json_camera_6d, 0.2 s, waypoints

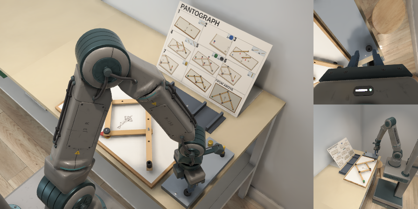R 95 241 1085, 1 65 76, 40 69 -60, 40. Camera 1853, -2 -65 -76
{"arm": {"position": [0.095, 0.241, 1.085], "rotation": [0.916, -0.311, 0.254, 0.402, 0.693, -0.599], "gripper": 0.040}}

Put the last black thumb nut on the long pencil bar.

{"arm": {"position": [0.098, 0.255, 1.085], "rotation": [0.889, -0.350, 0.293, 0.457, 0.668, -0.587], "gripper": 0.040}}
